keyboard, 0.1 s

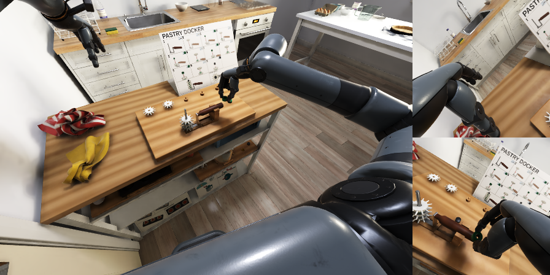R 78 372 499, -15 98 -10, -52 1 85, 7, tips 16 29 123, 25 61 125, 6 44 68, -13 40 60. L -386 243 557, 0 100 0, 31 0 -95, 96, tips 17 13 122, 29 -106 123, 6 -107 125, -18 -107 121. Camera 523, 0 79 61, 100 0 0

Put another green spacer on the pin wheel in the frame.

R> a19 r5 s6 q4 x7 middle 0 0 -1 ring 0 1 -1
